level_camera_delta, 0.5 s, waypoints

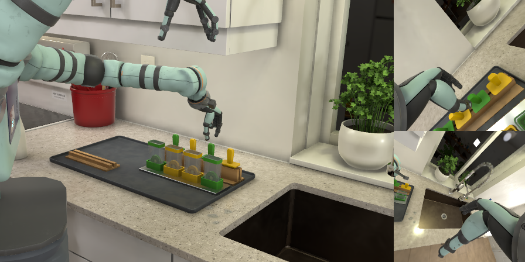R -18 100 963, 0 100 0, 97 0 26, 81, tips 13 -10 103, 18 89 104, 3 90 105. L 56 434 1374, 0 100 0, -60 0 -80, 20, tips 12 -17 105, 13 -62 106, 5 -37 62. Base. Camera 563, 1 29 96, 100 -2 0

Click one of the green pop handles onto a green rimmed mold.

R501500500500500500500 L500531500501500499487t500491500i500510500m500500499 B500500500
